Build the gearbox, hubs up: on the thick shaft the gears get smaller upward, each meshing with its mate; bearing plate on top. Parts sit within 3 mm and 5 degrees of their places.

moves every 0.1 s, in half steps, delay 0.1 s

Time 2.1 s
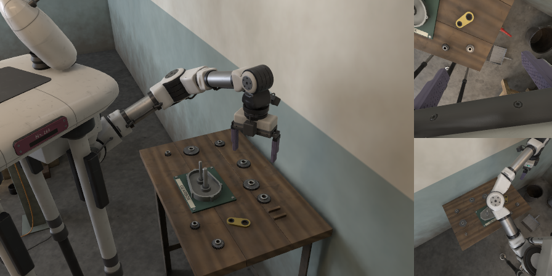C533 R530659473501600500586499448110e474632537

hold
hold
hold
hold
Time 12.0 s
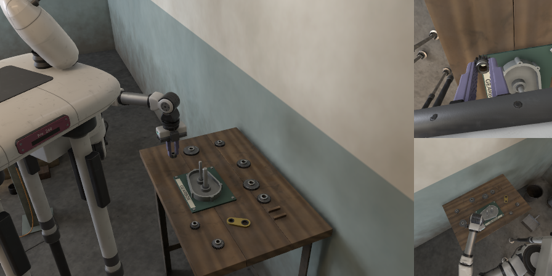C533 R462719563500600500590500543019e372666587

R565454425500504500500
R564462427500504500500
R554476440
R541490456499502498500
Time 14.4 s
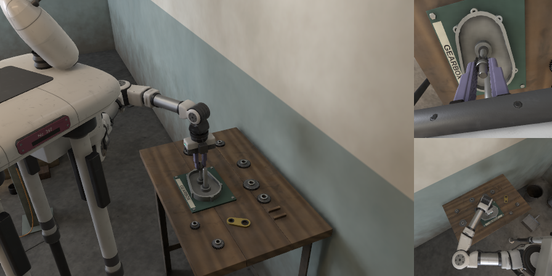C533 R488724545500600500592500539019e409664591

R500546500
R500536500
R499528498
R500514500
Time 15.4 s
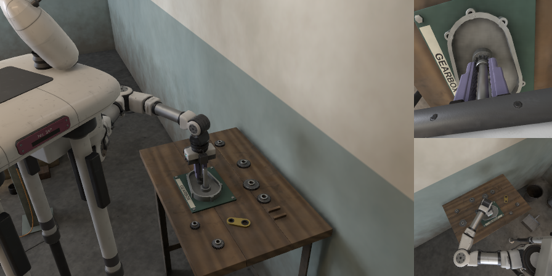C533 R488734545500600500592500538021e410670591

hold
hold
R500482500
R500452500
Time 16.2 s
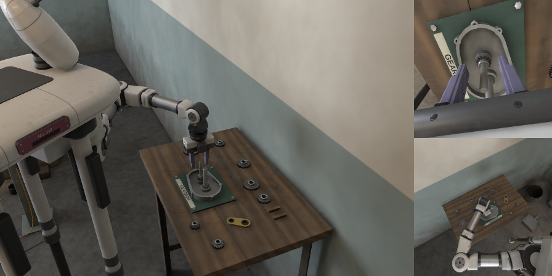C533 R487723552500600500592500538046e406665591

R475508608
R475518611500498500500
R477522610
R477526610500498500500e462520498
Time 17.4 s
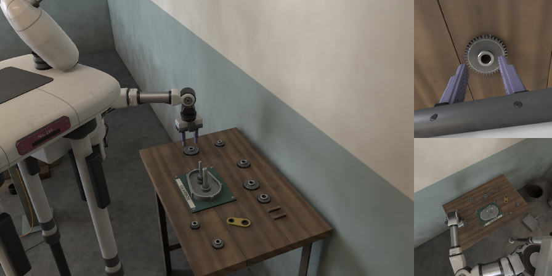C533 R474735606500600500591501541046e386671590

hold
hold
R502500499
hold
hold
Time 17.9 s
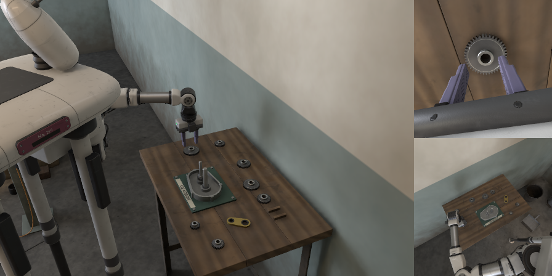C533 R475735606500600500591500541046e386671590

hold
R503516500
R503532500
R504536502500502500500
R504530502
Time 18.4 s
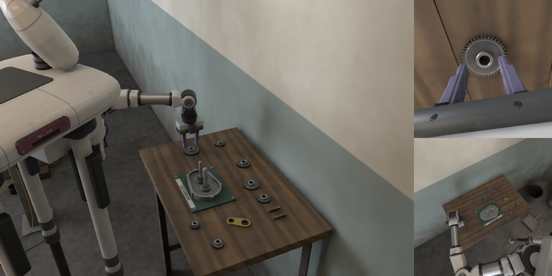C533 R475739606500600500591500541046e386673590

R503518500
hold
hold
hold
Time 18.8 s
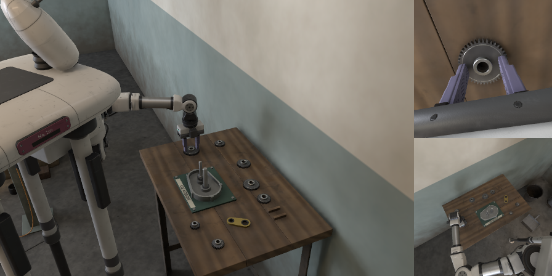C533 R476743606500600500592500540046e387675590

R500500500500500500460
R500500500500500500460
R500500500500500500460
hold
R500500500500500500468
hold
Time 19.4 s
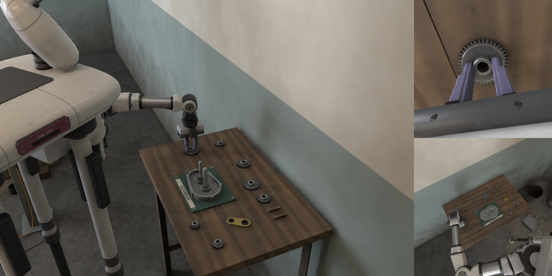C533 R476743606500600500592500540027e387675590

R501480494
R503448485
R509420467
R514412442
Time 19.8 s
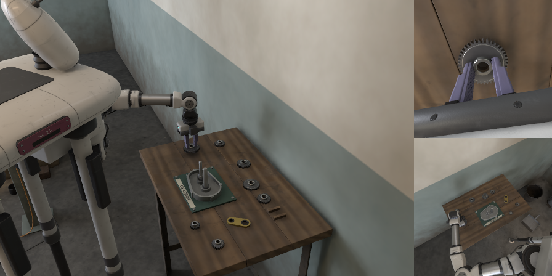C533 R476736604500600500592500540027e387672590

R519418422
R521430413
R523442406e523478502
R525450399
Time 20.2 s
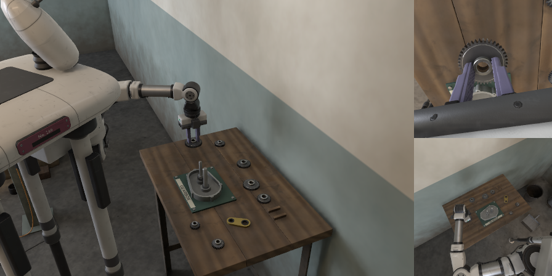C533 R480720587500600500592500540027e389663590

R526456396
R526462393
R526468393
R526472393
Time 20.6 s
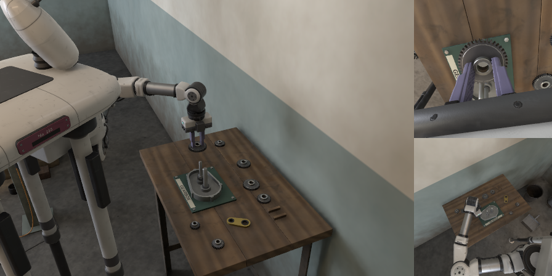C533 R486711564500600500592500540027e398658591

R527480392500502500500
R528490389
R525504402
R519522425499500498500
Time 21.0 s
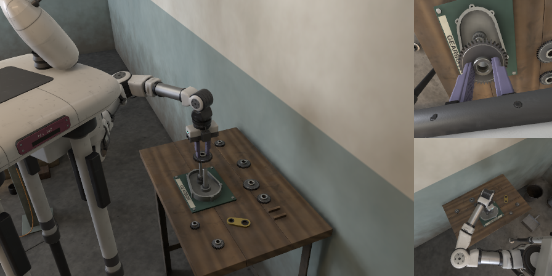C533 R491708541499600500592500539027e413654589

R510524455
R503512482
hold
hold
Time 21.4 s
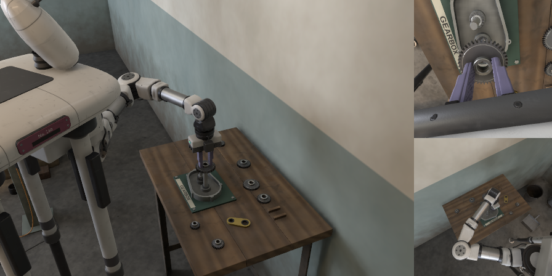C533 R493712533500600500592500539027e421655588

R497500503
R497502505
R498506504
R498508501
R500508500
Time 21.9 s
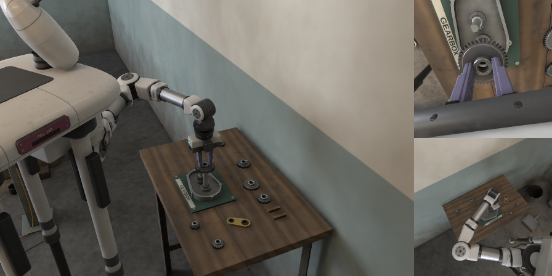C533 R493712533500600500592500539027e420655588

R500508500
hold
hold
hold
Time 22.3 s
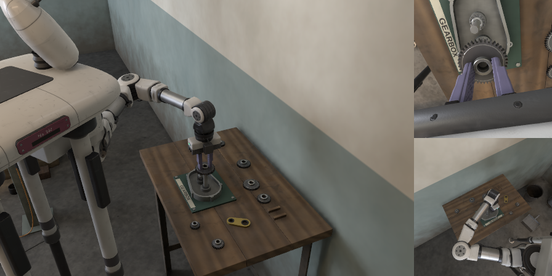C533 R493714533500600500592500539027e420656588

R500520500
R500542500
R500556500
R502558499
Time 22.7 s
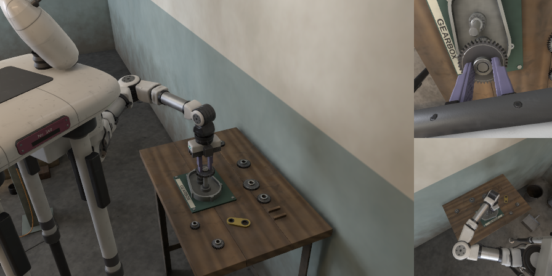C533 R493719534500600500592500539027e420658588

R500554497
R502546499
R500536500
R500524500
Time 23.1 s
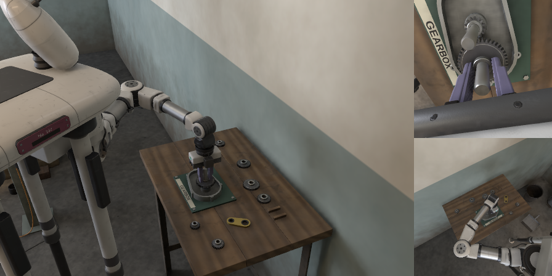C533 R493731533500600500592500539027e421664588

R500512500
hold
hold
R500498500
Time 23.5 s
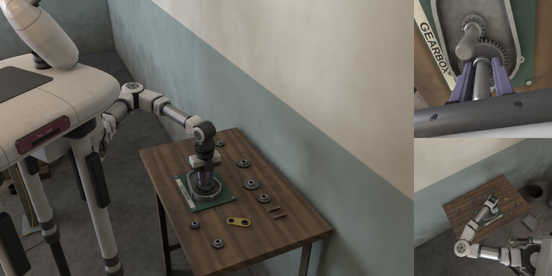C533 R493734533500600500592500539027e421666588

hold
hold
hold
R500500500500500500511
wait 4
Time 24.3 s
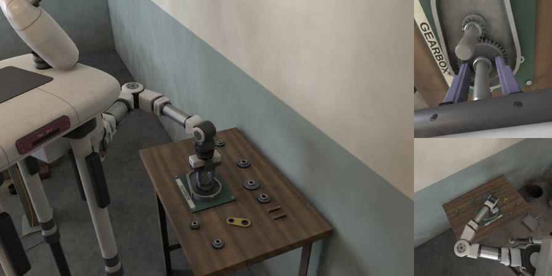C533 R493734533500600500592500539038e421666588

hold
R500488500
R500462500
R500432500
R500408497
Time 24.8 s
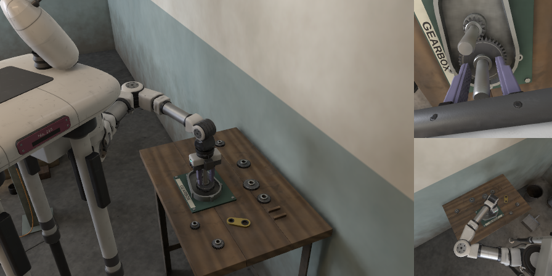C533 R493730533500600500592500539038e421664588

R498400488
R493410469
R488434445
R483476420
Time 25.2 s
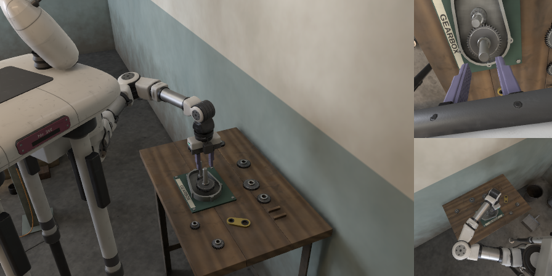C533 R492711530500600500592500540038e421653587

R482514406
R481542404500500500500
R481556412e568520475
R481566417
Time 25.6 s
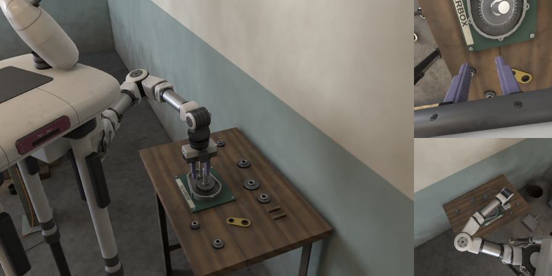C533 R489711512500600500592500539038e433650583

R483572420
R486576426500500500500
R486572436
R490562456
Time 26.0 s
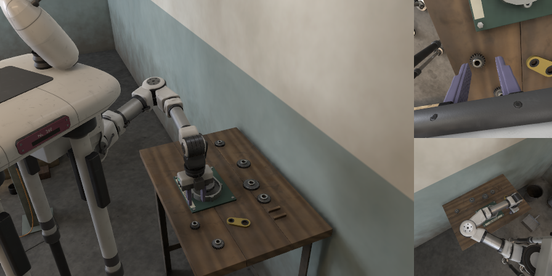C533 R485726495500600500592500539038e448657576

R494544474
R497522490
hold
hold
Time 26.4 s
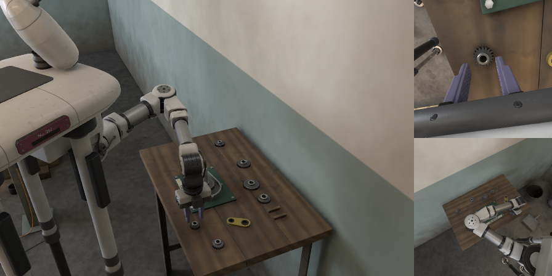C533 R484736488500600500592500540038e454662572

hold
R501514502
R501528502
R500530500500502500500
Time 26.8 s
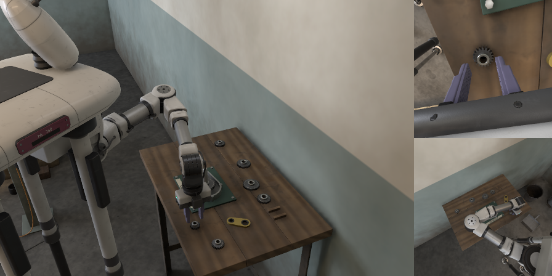C533 R484737488500600500592500540038e454662573

R500526500
R500516500
hold
hold
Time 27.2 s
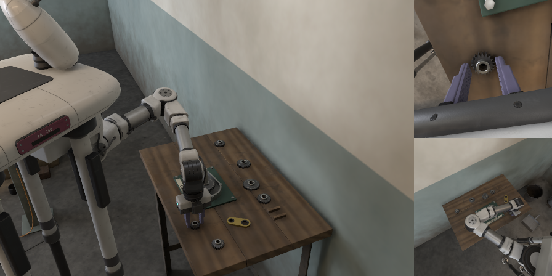C533 R484743488500600500592500539038e455665572

R500500500500500500462
hold
hold
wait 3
R501494502
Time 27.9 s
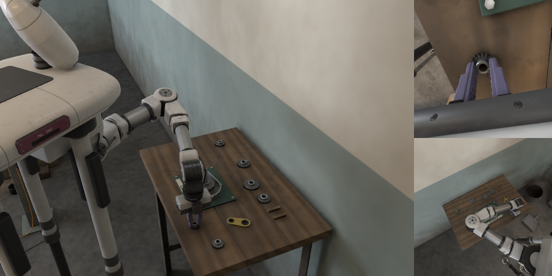C533 R484743488500600500592500539020e455665572

R501468507
R501438517
R504416536
R505412556e438458535
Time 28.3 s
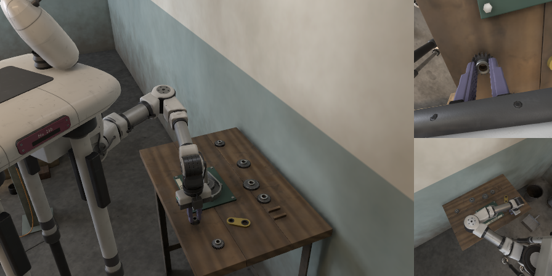C533 R484736490500600500592500539019e453661574

R506418573e423468542
R506430586
R508440595
R509448599
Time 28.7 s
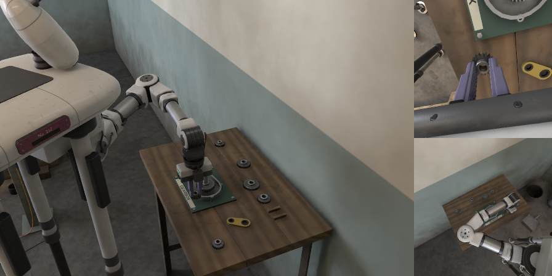C533 R485719505500600500592500539019e437653582

R509458602500498500500
R508466605
R508480607
R510492606
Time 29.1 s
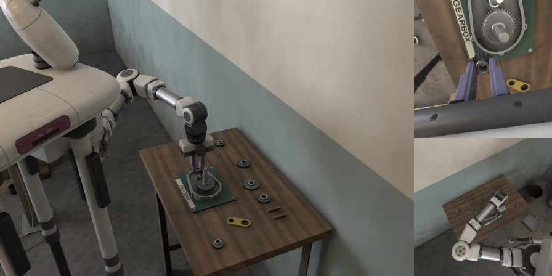C533 R487709527500600499592500539019e419651587

R508512582
R504526551
R502522522
hold
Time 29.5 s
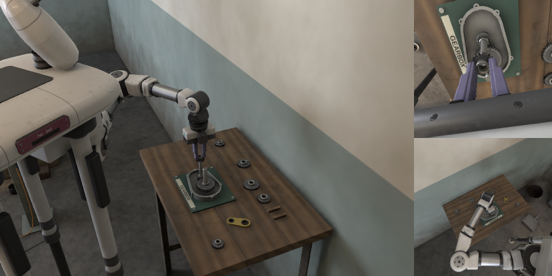C533 R488711544500600500592500539019e409654589

R500500500
hold
hold
R500504500
R500508500
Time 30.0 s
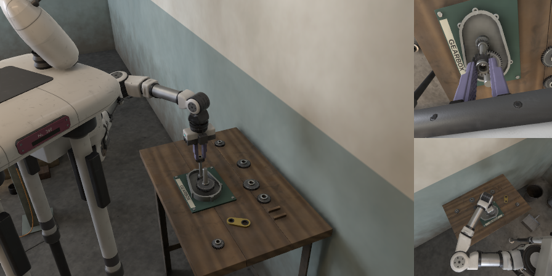C533 R488712545500600500592500539019e409654590

R500512500
R500512500
R500508500
hold
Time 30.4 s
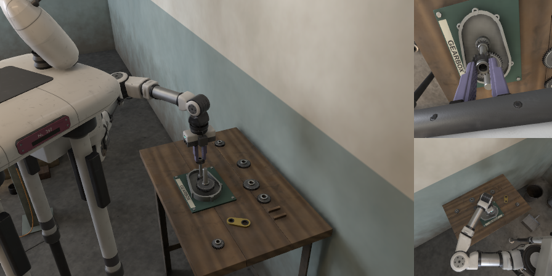C533 R488714545500600500592500539019e409655590

hold
hold
R500526500
R500552500
R500562500
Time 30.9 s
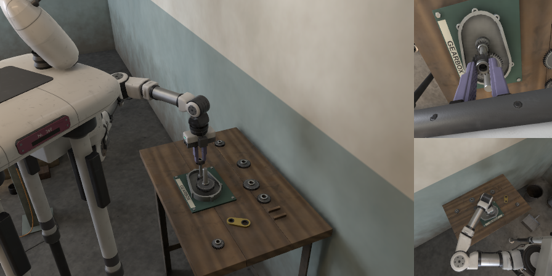C533 R488716545500600500592500539019e409656590

R500556500
R500544500500498500500
R500530500
R500514500
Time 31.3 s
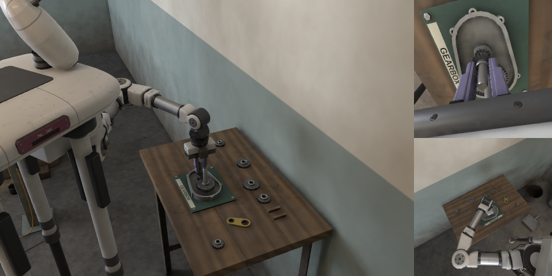C533 R488728545500600500592500540019e410662590

hold
hold
R500500500
hold
hold
hold
R500500500500500500526
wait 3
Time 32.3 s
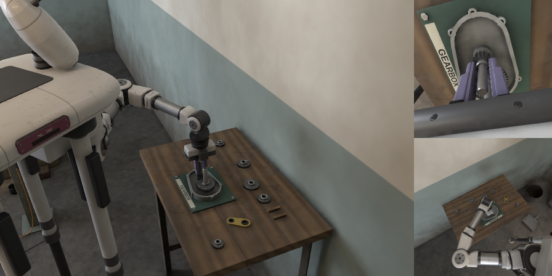C533 R488730545500600500592500540019e410663590

hold
hold
hold
hold
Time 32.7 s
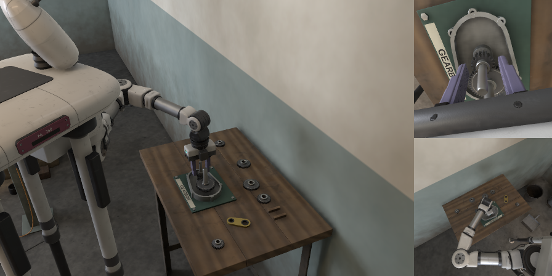C533 R488730545500600500592500540045e410663590

R500490500
R500464500
R502436499
R504414499
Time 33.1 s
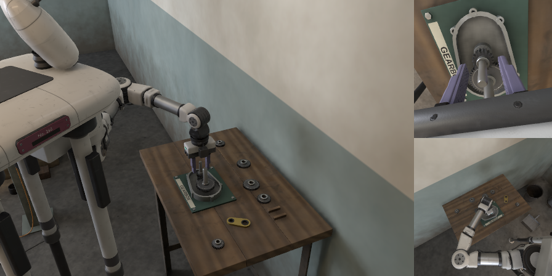C533 R488724545500600500592500540045e410661590

R516418500
R544448500
R572484500500498500500
R588516497500496500500
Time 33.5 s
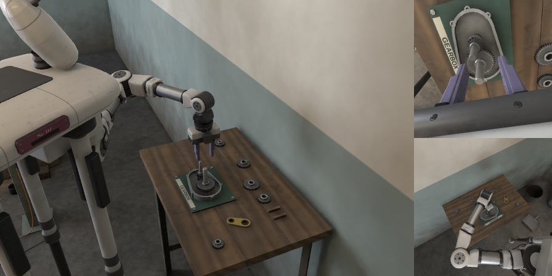C533 R495711545500600500591500540045e413653589

R594538498500496500500
R592550499500494500500
R590558499502494499500
R588562497502496499500
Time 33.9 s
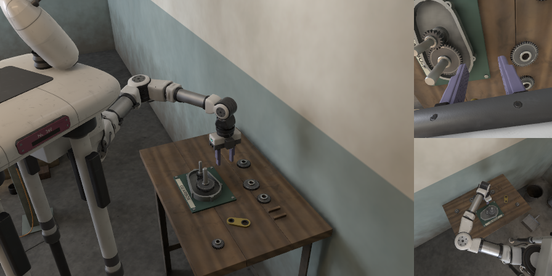C533 R514719545499600500590501544045e431656585

R586564497502496499500
R582566499500496497500
R572564500
R554556499502498499500
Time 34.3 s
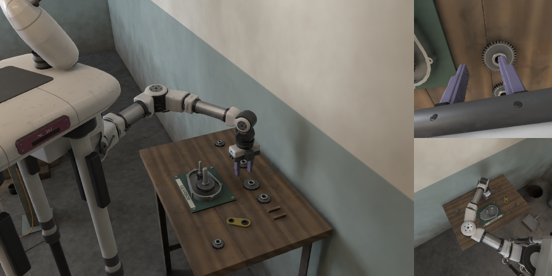C533 R532732544500600500589500546045e446664578

R534540500
R516520500
R503506500499500498500
R498500501
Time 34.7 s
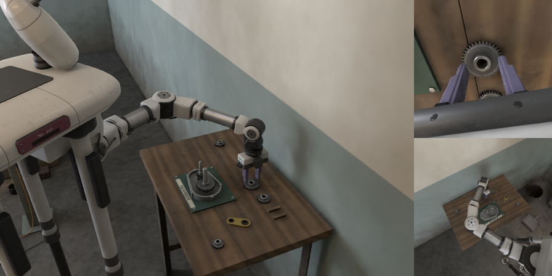C533 R538739544500600500588500547045e453668573

hold
hold
R500516497
R501528494500502500500
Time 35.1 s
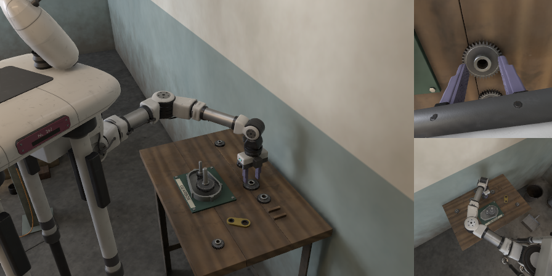C533 R538739544500600500588500547045e453669574

R501522494
hold
R500500500
hold
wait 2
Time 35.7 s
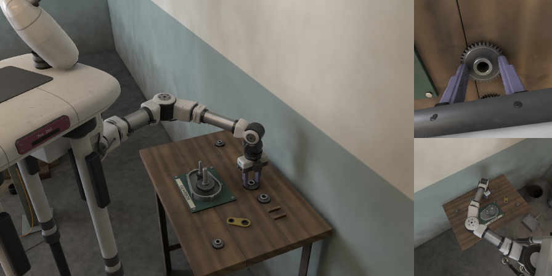C533 R538743543500600500589500546045e454671573

R500498500500500500460
R500500500500500500460
R500500500500500500460
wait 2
R500500500500500500469
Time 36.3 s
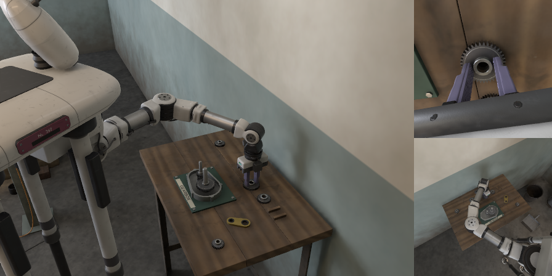C533 R538743543500600500589500546027e454671573

hold
hold
R498480501
R497444500
R483414496
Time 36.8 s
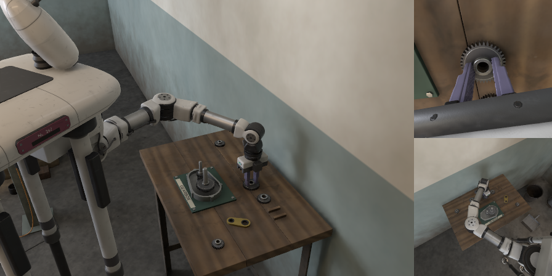C533 R538742543500600500589500546027e453670573

R464402491
R443406487500502500500e455458527
R425418484500504500500e443464531
R409434481500506500500e437466531
